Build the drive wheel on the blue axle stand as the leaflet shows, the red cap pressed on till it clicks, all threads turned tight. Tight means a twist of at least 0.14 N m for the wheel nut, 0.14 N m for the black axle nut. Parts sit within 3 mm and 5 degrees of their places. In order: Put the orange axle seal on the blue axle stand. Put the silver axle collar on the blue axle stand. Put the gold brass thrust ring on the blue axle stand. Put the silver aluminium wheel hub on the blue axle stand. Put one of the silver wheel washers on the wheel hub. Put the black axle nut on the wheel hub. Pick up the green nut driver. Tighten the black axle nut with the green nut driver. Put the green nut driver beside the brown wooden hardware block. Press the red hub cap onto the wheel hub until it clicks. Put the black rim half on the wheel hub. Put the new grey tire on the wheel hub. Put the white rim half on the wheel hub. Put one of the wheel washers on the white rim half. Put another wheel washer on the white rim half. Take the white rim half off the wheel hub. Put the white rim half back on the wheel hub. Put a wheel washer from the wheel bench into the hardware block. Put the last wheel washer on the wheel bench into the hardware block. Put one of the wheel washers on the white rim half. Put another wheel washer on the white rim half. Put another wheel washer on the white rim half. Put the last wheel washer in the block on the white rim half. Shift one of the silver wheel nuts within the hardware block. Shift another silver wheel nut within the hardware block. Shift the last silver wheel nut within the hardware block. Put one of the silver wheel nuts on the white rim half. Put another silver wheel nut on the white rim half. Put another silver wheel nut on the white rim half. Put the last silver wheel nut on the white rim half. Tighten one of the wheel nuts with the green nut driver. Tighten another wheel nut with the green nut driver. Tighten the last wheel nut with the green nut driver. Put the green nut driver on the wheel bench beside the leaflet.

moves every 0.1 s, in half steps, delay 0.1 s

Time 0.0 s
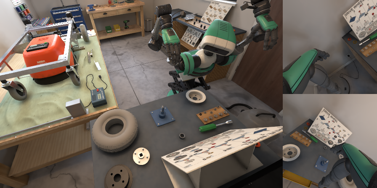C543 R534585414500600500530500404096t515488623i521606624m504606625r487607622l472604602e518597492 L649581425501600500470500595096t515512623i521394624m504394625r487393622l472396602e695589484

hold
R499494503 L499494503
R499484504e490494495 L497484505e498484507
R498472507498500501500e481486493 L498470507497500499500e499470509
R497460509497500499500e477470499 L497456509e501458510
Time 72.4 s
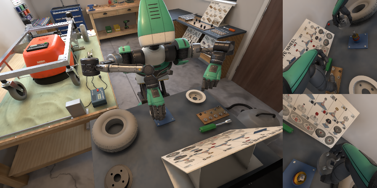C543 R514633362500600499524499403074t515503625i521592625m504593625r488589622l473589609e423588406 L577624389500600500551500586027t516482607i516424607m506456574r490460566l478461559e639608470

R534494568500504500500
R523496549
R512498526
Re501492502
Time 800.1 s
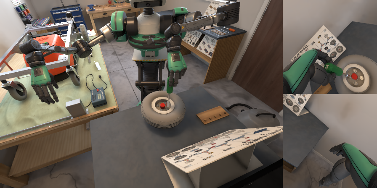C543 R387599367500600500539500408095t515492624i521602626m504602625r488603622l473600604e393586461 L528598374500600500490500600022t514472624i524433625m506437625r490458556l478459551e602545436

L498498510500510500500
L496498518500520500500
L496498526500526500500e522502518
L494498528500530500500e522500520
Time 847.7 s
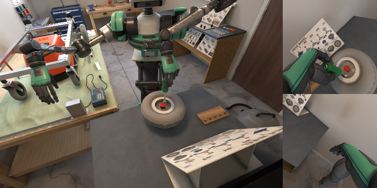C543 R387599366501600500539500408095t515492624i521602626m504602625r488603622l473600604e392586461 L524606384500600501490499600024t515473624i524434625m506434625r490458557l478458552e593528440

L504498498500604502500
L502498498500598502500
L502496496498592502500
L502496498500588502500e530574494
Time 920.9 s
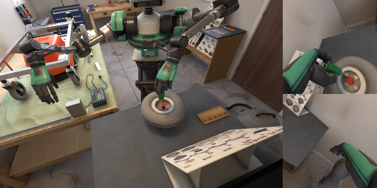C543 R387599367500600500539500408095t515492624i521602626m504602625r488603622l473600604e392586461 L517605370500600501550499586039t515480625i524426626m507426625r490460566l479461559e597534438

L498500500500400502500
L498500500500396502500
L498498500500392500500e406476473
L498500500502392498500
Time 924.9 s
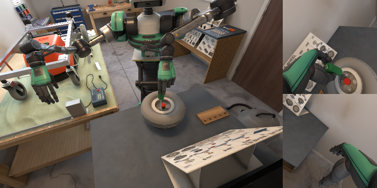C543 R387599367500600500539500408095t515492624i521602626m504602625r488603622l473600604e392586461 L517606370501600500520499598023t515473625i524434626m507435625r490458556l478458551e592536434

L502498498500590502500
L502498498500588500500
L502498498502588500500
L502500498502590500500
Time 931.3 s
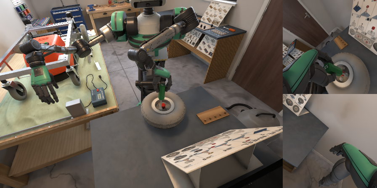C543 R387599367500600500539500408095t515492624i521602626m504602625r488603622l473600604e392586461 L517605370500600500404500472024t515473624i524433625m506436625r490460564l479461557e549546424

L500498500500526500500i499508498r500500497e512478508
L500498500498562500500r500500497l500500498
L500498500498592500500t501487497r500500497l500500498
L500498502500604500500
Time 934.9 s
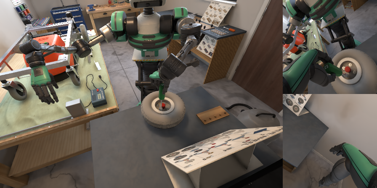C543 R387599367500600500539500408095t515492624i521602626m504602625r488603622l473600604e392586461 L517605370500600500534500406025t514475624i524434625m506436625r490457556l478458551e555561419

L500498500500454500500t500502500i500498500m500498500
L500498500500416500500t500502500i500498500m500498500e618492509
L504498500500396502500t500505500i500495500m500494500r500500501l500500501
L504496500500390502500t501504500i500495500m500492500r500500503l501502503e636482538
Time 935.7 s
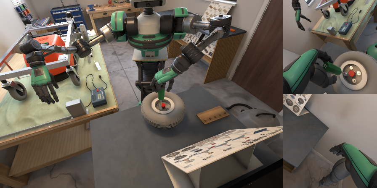C543 R387599367501600500539500408095t515492624i521602626m504602625r488603622l473600604e393586461 L517605370502600500600498495039t515480624i524427625m506426625r490460562l478460556e592556427

L500498500498400502500r500500502
L500498502498408502500r500500502l500500502e508422536
L498498502500414502500r500500502l501500502
L498498502500416502500
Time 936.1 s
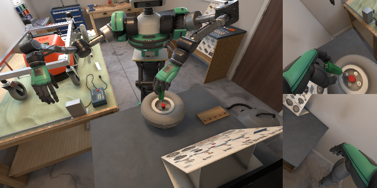C543 R387599367500600500539500408095t515492624i521602626m504602625r488603622l473600604e392586461 L517605370500600500579500561039t515481624i524427625m506426625r490459565l478460558e601545435

L498502502500416500500e462442508
L498500500500408500500l500501501e464476490
L498500500502400500500
L498500498500394500500
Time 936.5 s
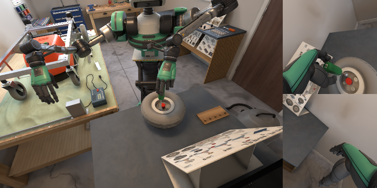C543 R387599367500600500539500408095t515492624i521602626m504602625r488603622l473600604e392586461 L517605370500600500528500596039t515481624i524427625m506426625r490460566l479461559e595533437

L498500500500392500500
L498500500500390500500
L498500502502390500500e400496471
L498502502502390500500
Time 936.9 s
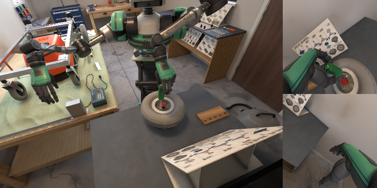C543 R387599367500600500539500408095t515492624i521602626m504602625r488603622l473600604e393586461 L517605370499600499454500589039t515481624i524427625m506426625r490460566l478461559e579529433

L498500502502390500500e425550459
L498502504504390500500
L500504504506390500500
L500504502504390500500e420548481
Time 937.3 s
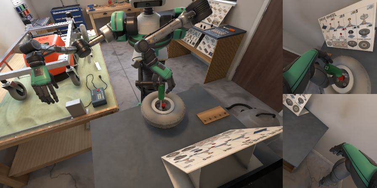C543 R387599367500600500539500408095t515492624i521602626m504602625r488603622l473600604e392586461 L517605370500600499405500530039t515481624i524427625m506426625r490460566l478461559e562536426

L498502504502394502500
L498500504500428500500
L500500502502470500500
L502500500500494500500
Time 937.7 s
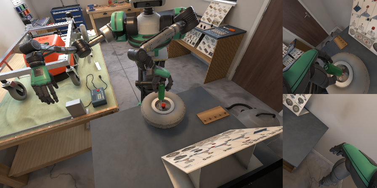C543 R387599366500600500539500408095t515492624i521602626m504602625r488603622l473600604e392586461 L517605370500600500405500470039t515481624i524427625m506426625r490460566l478461559e549546424

hold
hold
Lt500499500i500501500m500502500
Lt500495500i500504500m500505500
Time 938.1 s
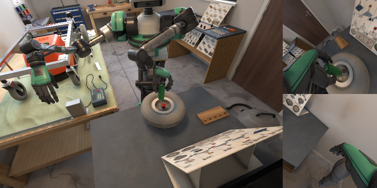C543 R387599367500600500539500408095t515492624i521602626m504602625r488603622l473600604e392586461 L517605370500600499405500469039t515481624i524427625m506426625r490460566l478461559e548546424

Lm500505500
Li500504500m500505500
Lt500497500i500504500m500505500
Lt500497500i500504500m500505500
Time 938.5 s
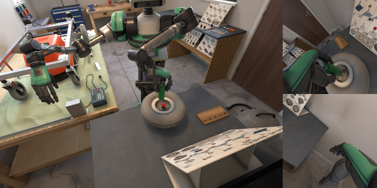C543 R387599367500600500539500408095t515492624i521602626m504602625r488603622l473600604e392586461 L517605370500600499405500469029t515476624i524431625m506432625r490460566l478461559e548546424

Lt500497500i500504500m500505500
Lt500499500i499500500m500501499
Lt501490498i499503499m500504498r500500498l501499499
Lt502482495i499507498m500507496r500500497l501500497
Lt502479494i499510497m500510496l501500497
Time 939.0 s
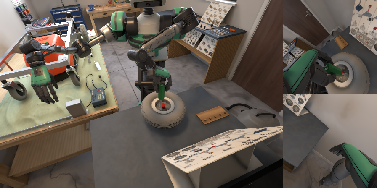C543 R387599367500600500539500408095t515492624i521602626m504602625r488603622l473600604e392586461 L517605370500600499405500469025t515474624i523434625m506435625r490460565l479461559e548546424

L500498502500504500500r500500497l501500497
L500498502500512500500t501480494i499511497m499511496r500500497
L500498500500540500500r500500497l500500498
L500498500500572500500r500500497l500500498e542460511
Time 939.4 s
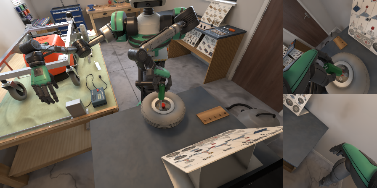C543 R387599366500600500539500408095t515492624i521602626m504602625r488603622l473600604e392586461 L517605370500600500403500475023t515473624i524434625m506436625r490460561l479461555e549546424

L500498500500592500500
L502498502498598500500m500509497r500499497l500499498
L500498502498598500500e570460521
L500496502500594500500
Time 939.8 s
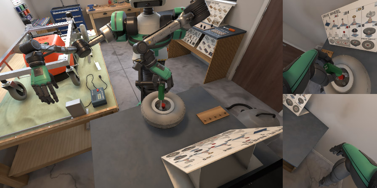C543 R387599367501600500539500408095t515492624i521602626m504602625r488603622l473600604e392586461 L517606370500600500408500539023t515473624i524434625m506437625r490459558l479460553e560538426

L500496502500564500500r500499499l500499499
L500496500500528500500
L498498500
Li498510497r499499499l500499499
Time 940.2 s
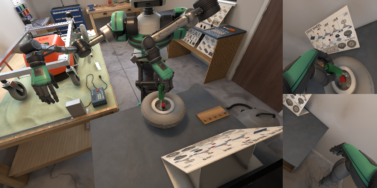C543 R388599367500600500539500408095t515492624i521602626m504602625r488603622l473600604e392586461 L517605370500600500429500571023t515473624i524434625m506437625r490458557l478459552e571534428

hold
hold
L502498500500540500500
L502498500500580500500e570492523
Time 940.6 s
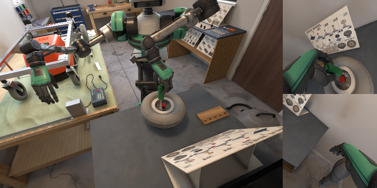C543 R387599367500600500539500408095t515492624i521602626m504602625r488603622l473600604e392586461 L517605370500600500431500572023t515473624i524434625m506437625r490458556l478458551e570534428

L504498502498600500500
L504496502498600500500
L502496500500602500500e586522529
L500496500500594500500
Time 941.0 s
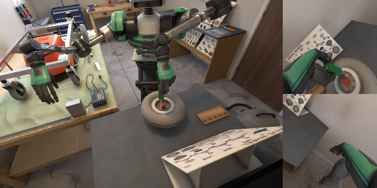C543 R387599367500600500539500408095t515492624i521602626m504602625r488603622l473600604e393586461 L517606370500600500493500600023t515473624i524434625m506437625r490458556l478458551e587535432

L500496500498562502500
hold
hold
hold
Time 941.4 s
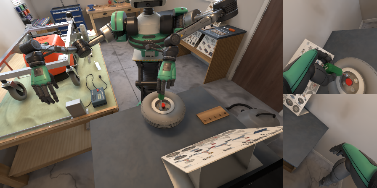C543 R387599366500600500539500408095t515492624i521602626m504602625r488603622l473600604e392586461 L517606370500600500529500596023t515473624i524434625m506437625r490458556l478458551e597539435

hold
hold
hold
L500496502
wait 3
L500496502500538500500
L500496502500574498500
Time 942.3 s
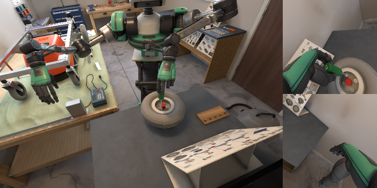C543 R387599366500600500539500408095t515492624i521602626m504602625r488603622l473600604e392586461 L517605370500600500529500596023t515473624i524434625m506437625r490458556l478458551e597539435

L504496500500588500500
L502496498500588500500e524566492
L502496498500590502500e510580480
L502496500500596502500
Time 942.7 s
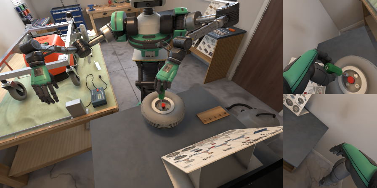C543 R387599366500600500539500408095t515492624i521602626m504602625r488603622l473600604e392586461 L517605370501600501575499566023t517474624i524434625m506437625r490458556l478458551e603548435

L502496502498580502500t498479494i498511497m501507497
L498496502498544502500t495480494
hold
L500496504t492481493i498513496
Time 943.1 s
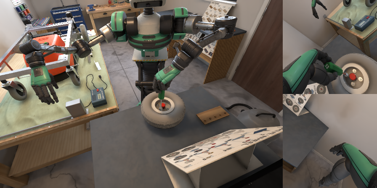C543 R387599366500600500539500408095t515492624i521602626m504602625r488603622l473600604e392586461 L517605370500600500598500520022t521473624i524433625m506438625r490458556l478458551e600559431

hold
Lt495490498i499507499m500503499
Lt500500501i501500500m500500501
Lt500501500i500499500m500499500
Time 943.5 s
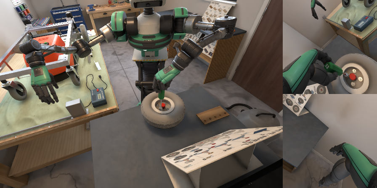C543 R387599366500600500539500408095t515492624i521602626m504602625r488603622l473600604e392586461 L517605370500600500598500520023t521473624i524433626m506438625r490458556l478458551e600559431

Lt500501500i500498500m500498500
Lt499501499i499498499m500498499
Lt499502500i500498500m500497500
Lt497506500i500495500m500491500r500500503l500501503
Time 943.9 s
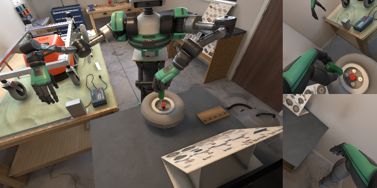C543 R387599367500600500539500408095t515492624i521602626m504602625r488603622l473600604e392586461 L517605370500600500598500519028t522475625i524430626m505435625r490458556l478458551e600559431

Lt496505500i500496500r500501504
Lt496503500i500498500m501494500r501503504l501502506
Lt497501500r500501505l501501503
Lt498500500r500501505l500500503
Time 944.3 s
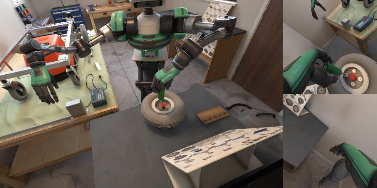C543 R387599367500600500539500408095t515492624i521602626m504602625r488603622l473600604e392586461 L517605370500600500598500519039t518480624i524426625m506427626r490459560l478460555e600559431

Lt498500500r500499503l500500502
Lr500500502
Lr500500502
Ll501500501
